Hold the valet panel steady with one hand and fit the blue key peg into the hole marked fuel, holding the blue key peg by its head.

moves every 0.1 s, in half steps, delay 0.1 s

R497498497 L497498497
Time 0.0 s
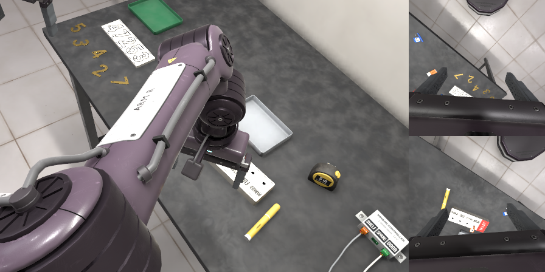C555 R516652334500600500404500529110e484562267 L421634406500600500404500529110e352549359

R499498501500498500500 L496500496497496500500
R503498506500494500500 L496504493493492501500
R508496514500486500500 L496512487486482503500
R515496524500478500496 L495520480477470505496
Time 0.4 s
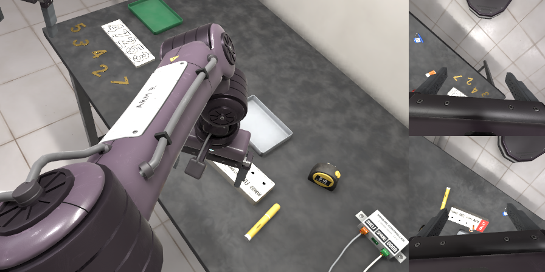C555 R517651335500600500403500524110e485562270 L421636404499600494402500522110e353551361

R525496534500470500500 L499524473465458503500
R533496546501462499494 L506528466456448500500
R538494555501456499500 L515530461452442496500
R542492562501450499500 L525526460449438490496
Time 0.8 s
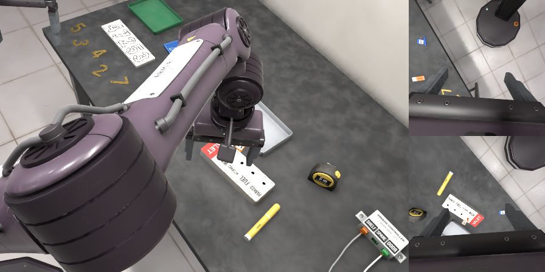C555 R524651344500600500400500500104e486561278 L423641398504595468401500490106e352558370

R542492562501448499500 L535522461449438482500
R543492559501448499496 L543518461452438476500
R540492553501452499500 L550512466455440474500
R534492547501458499500 L554506470462444469497
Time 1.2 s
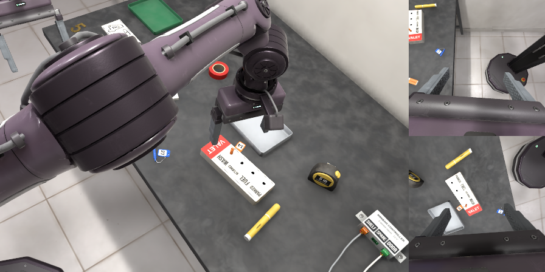C555 R535650359500600500409500457100e485559301 L434647389542571444420500440102e331584393

R529494539501464499500e497518566 L554502476471448470500
R525496532501470499500e497520558 L551498481477456473500
R522496526501476499500e496520551 L546496484482464476500
R517496520500482500500e496518542 L537494490488472479500
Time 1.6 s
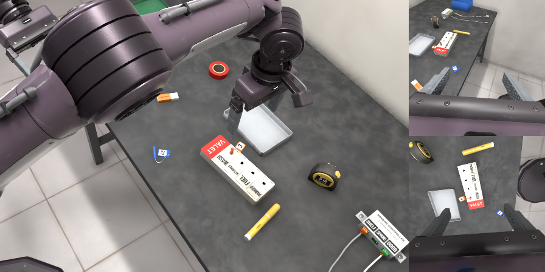C555 R541649367500600500421500438100e484562310 L444647386570552450442499418099e321601397

R510496516500486500500 L526494492492480483500
R505496509501492499500 L514496495496486487500
R500496503501496499500 L504496496499492493500
hold
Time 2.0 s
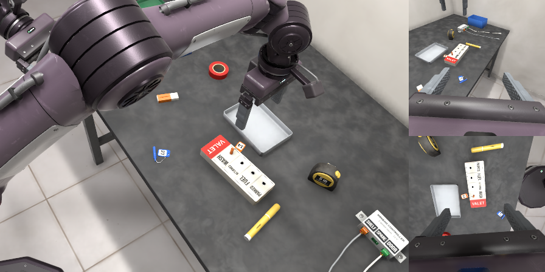C555 R543649370500600500427500432100e484564316 L449647385581541458455500411099e317611397

R497498497
L499500499
hold
hold
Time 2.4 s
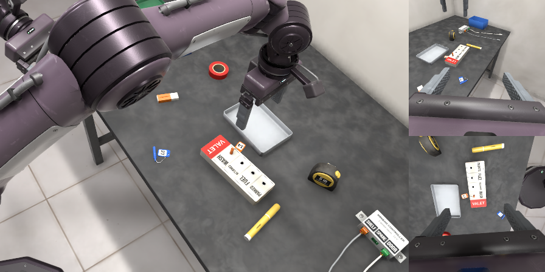C555 R543649370500600500427500431100e484564316 L450647385581541459455500411099e317612397

hold
R493494496 L493496496
hold
R494496497
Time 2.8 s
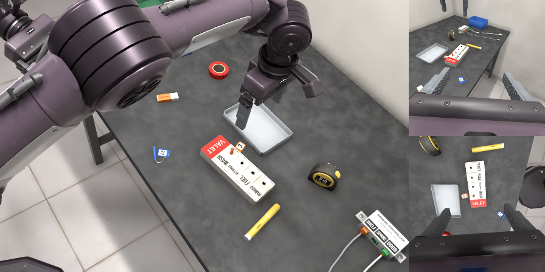C555 R543649370500600500427500431100e483563316 L449646385581541459455500411099e316612397

hold
hold
R496500498 L499502499
R497506497e501516510 L497508497e506516500
R497518497e500528511 L497518497e506528500
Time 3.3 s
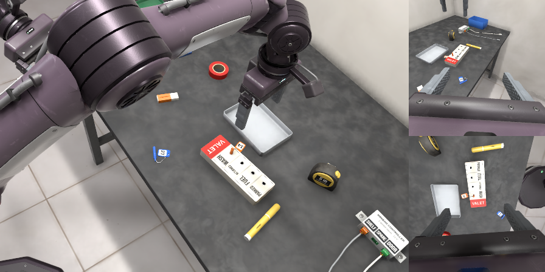C555 R543649370500600500427500431100e483563315 L449647385581541459455500411099e316612397

R497528497e498538510 L496528498e506534500
R496536498e500544508 L497536500e506540500
R496544498e503550509 L499546499e506544500
R496550498e503552509 L497552497e506548500
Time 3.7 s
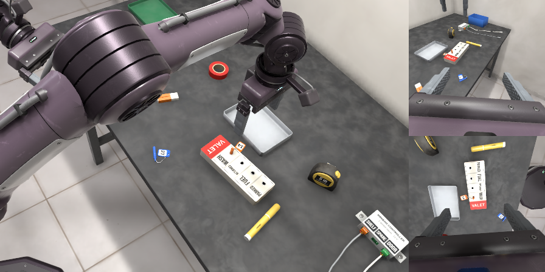C555 R543655370500600500427500431100e483570315 L449653385581541459455500411099e316619397

R497548497e503552509 L497548497e506548500
R496542496e501548510 L496542498e506544500
R497538497e500546508 L496538498e506540500
R497534497e498546510 L496536498e506538500
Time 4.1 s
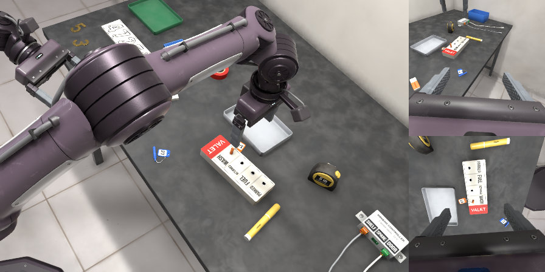C555 R543666370500600500427500431100e484580315 L449664385581541459455500411099e316629397

R497538497e501548510 L497540497e506542500
R496538498e501548510 L497540497e506542500
R496538498e501546510 L499538499e506542500
R497536497e498544510 L497534500e506540500
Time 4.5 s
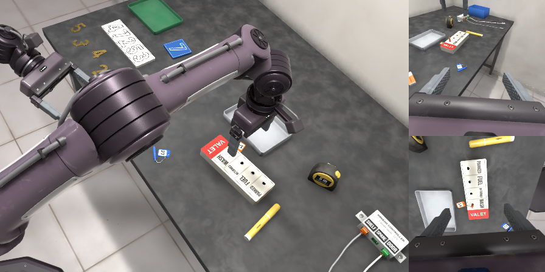C555 R543675370500600500427500431100e484589315 L449673384581541459455500411099e316638397

R497538497e500546508 L496538498e506542500
R496538498e501548510 L497540497e506540500
R496538498e501548510 L499538499e506540500
R497538497e500546508 L499538499e506542500
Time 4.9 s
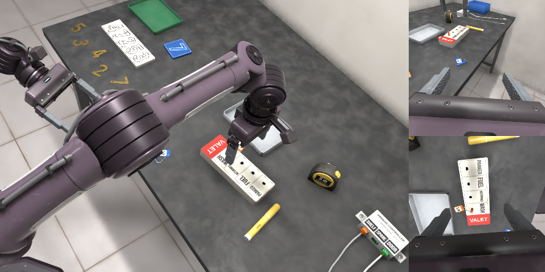C555 R543686370500600500427500431100e484601315 L449683384581541459455500411099e317649397

R497540497e500546508 L496542498e506544500
R497536497e498546510 L496538498e503542500
R497534497e498546510 L497534500e504540502
R497528500e498544510 L499528499e506538500
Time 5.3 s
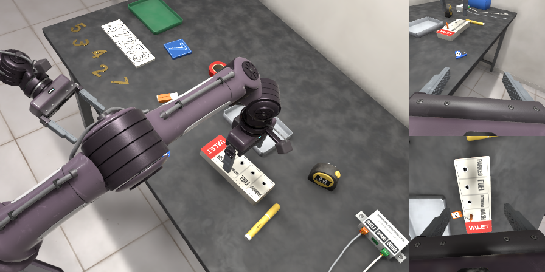C555 R543694370500600500427500431100e484607315 L449691385581541459455500411099e316657397

R497520500e498534510 L497520497e506528500
R496508498e498520510 L497510497
R497500497
hold
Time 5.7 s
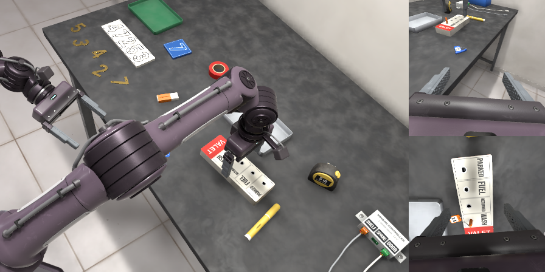C555 R543699370500600500427500431100e483613316 L449696385581541459455500411099e316663397

hold
hold
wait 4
R496504498
R496512498
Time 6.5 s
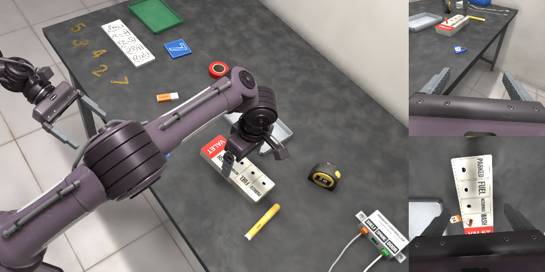C555 R543699370500600500427500431100e483614316 L449696385581541459455500411099e316663397

R497524500
R497532500
R497534500
R497532500
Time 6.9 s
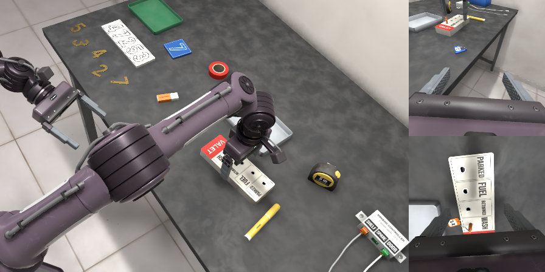C555 R543704370500600500427500431100e485616316 L449696385581541459455500411099e316663397

R497526497
R497520497500500500464
R497512500
R497506500
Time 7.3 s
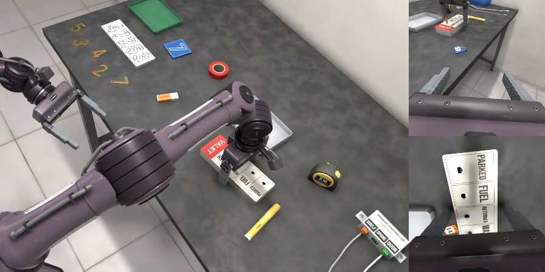C555 R543711370500600500427500431100e487619316 L449696384581541459455500411099e316663397

hold
hold
hold
hold
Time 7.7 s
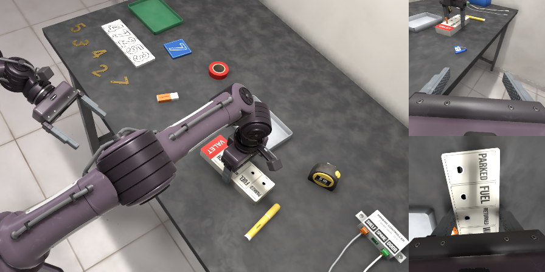C555 R543711371500600500427500431075e487619316 L449696385581541459455500411099e316663397

hold
R493498496500498500500
R489498491500496500500
R481498485500494500500
R474498481500492500500
R465498475500488500500
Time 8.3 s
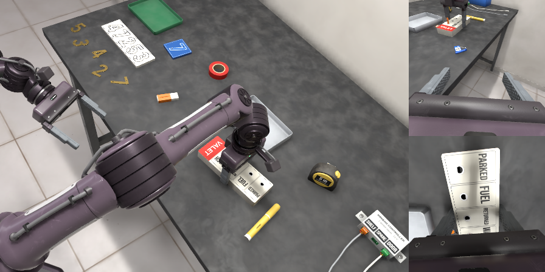C555 R540711369500600500430500429075e487616312 L449696385581541459455500411099e316663397

R460498469500486500500
R451498464500484500500
R446498461500482500500
R447498459500480500500
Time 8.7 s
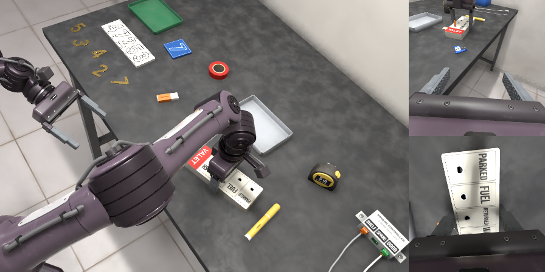C555 R531711362500600500439500421075e486611302 L449696385581541459455500411099e316663397

R451498464500482500500
R455498468500484500500
R461498474500486500500
R469498480500490500500
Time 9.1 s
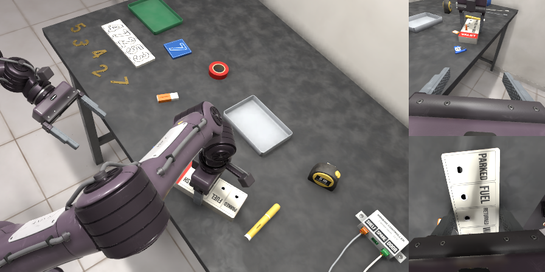C555 R522711355500600500449500414075e485609294 L449696384581541459455500411099e316663397

R475498482500492500500e503502480
R483498485e509508483
R489498491500496500523e507510490
hold
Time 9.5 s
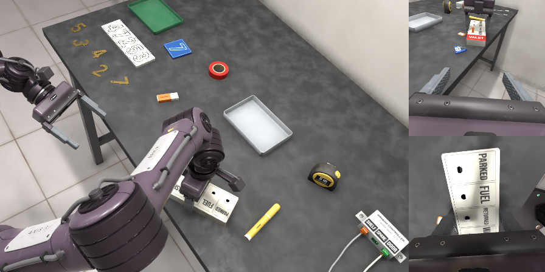C555 R516711351500600500454500411075e486609288 L449696384581541459455500411099e316663397

hold
hold
hold
hold
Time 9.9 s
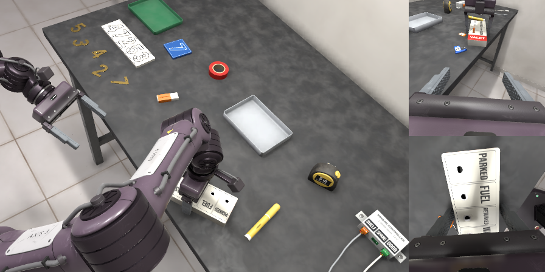C555 R516711351500600500455500411098e486609288 L449696385581541459455500411099e316663397

hold
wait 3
R499490499
R499480499
R497466497
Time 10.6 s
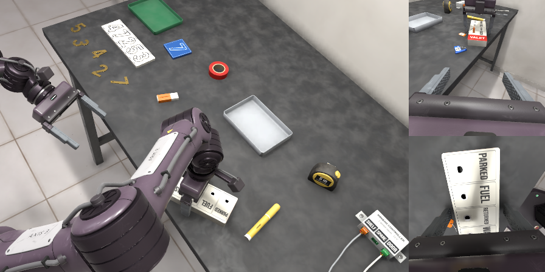C555 R516711351500600500455500411098e486609288 L449696385581541459455500411099e316663397

R496452498501502499496
R490436504503506503500e493492490
R481428512504516507472e499498490
R461446532511540514500
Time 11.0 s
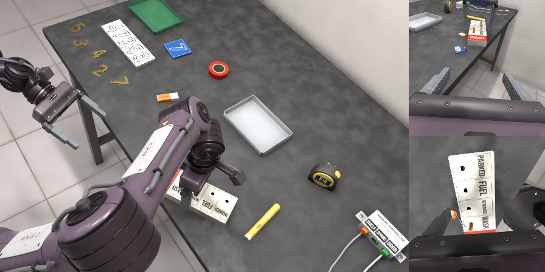C555 R515699352498600501451500413097e483606284 L449696384581541459455500411099e316663397

R439472550518560522460
R432488559524570525469
R434496561526572522464
R438502559528566518500
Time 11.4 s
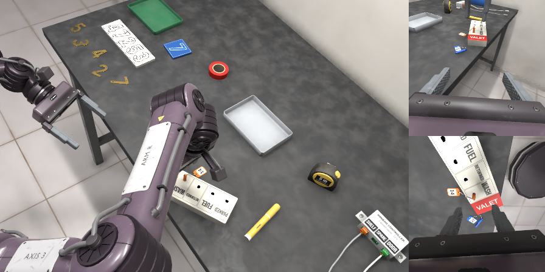C555 R503693364488597520418501443041e491618275 L449697385581541459455500411099e317663397

R442506555527558513485
R452518546521546508500
R462530533515530505500
R473532521508516503500
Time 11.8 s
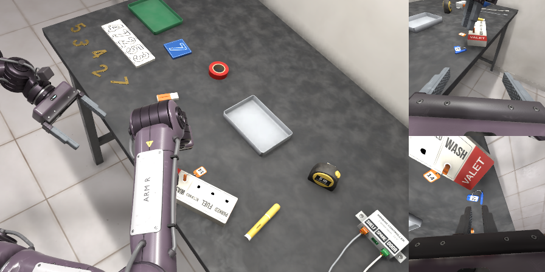C555 R493696374491592539403500478018e495629272 L449696384581541459455500411099e316663397

R483530511
R489522505
R493512501501500499500
hold
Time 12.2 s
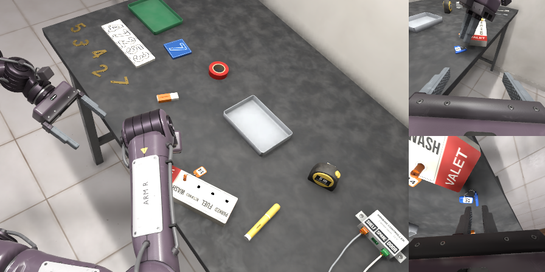C555 R489702378493590543401500485018e497632273 L449697385581541459455500411099e316663397

hold
hold
hold
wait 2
R499500499
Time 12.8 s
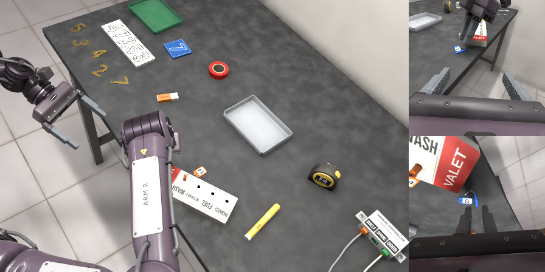C555 R489703378494590543401500485018e497633273 L449696385581541459455500411099e316663397

hold
R500498497
hold
hold
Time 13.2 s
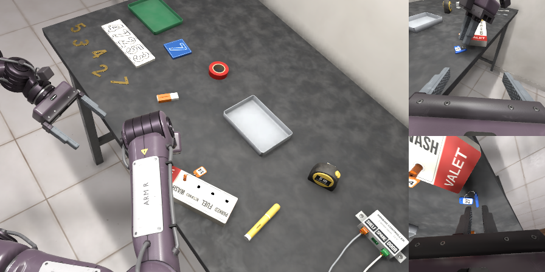C555 R489703378494590543401500485018e497633273 L449696385581541459455500411099e317663397

R496504498
R496512498
R497522500
R497530500
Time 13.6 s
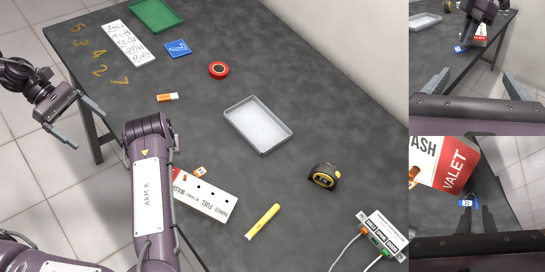C555 R489705378494590543401500485018e497633274 L449696385581541459455500411099e317663397

R497530500
R496522498
R497514497
R497508497
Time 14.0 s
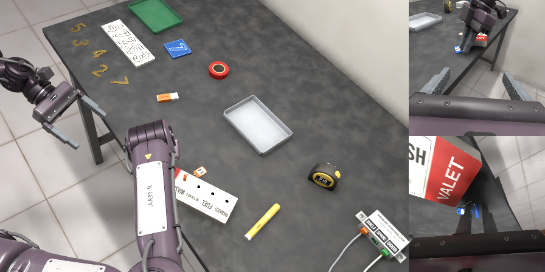C555 R488712379494590543401500485018e498636275 L449696385581541459455500411099e316663397

hold
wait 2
R500500497500500500482
R503500497
hold
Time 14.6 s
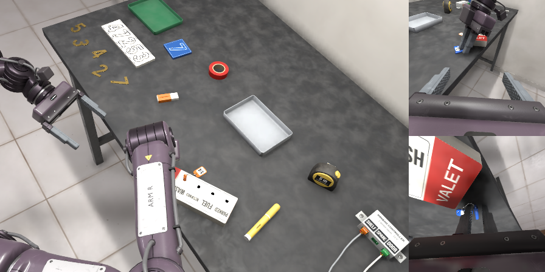C555 R488712379493590543401500485019e499636275 L449696385581541459455500411099e317663397

hold
hold
hold
R499498499
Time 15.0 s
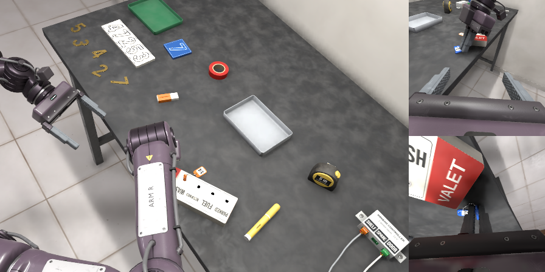C555 R489712379493590543401500485007e498636275 L449696385581541459455500411099e317663397

hold
hold
hold
R497492497
R497482497
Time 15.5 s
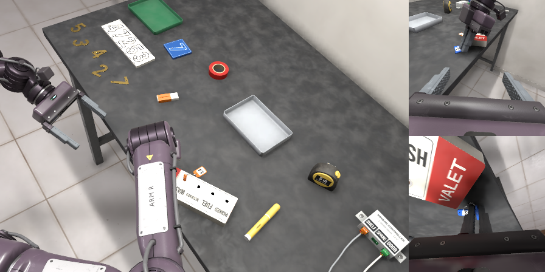C555 R489712379494590543401500485007e498636275 L449696384581541459455500411099e317663397

R497468497
R497454497500496500500
R496440496496470498500
R493432493492444497500
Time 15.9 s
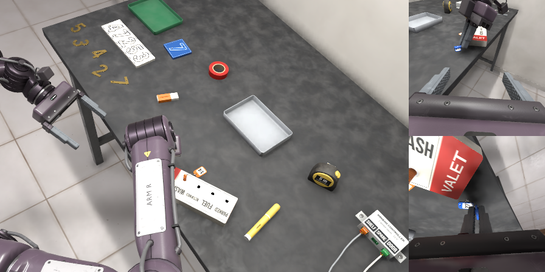C555 R489706379493590543401500484007e498634274 L449696385581541459455500411099e316663397

R492430491490428496500
R495432489487420493500
R499438482486418488500
R505444476488418487500e434406564
